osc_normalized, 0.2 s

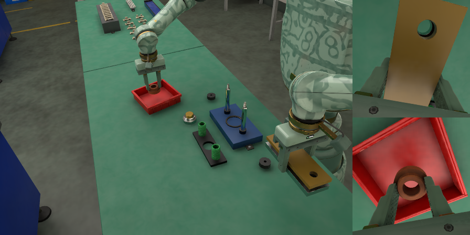R 586 -315 74, 0 0 -100, 100 -2 0, 39. L 392 311 153, -1 0 -100, 100 -3 -1, 56. Base. Camera 774 669 687, -21 -75 -62, -94 33 -8

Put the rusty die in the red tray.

[0.000, -0.004, -0.148, 0.000, 0.000, 0.000, 0.47, 0.000, 0.000, 0.000, 0.000, 0.000, 0.000, 0.17, 0.000, 0.000, 0.000]
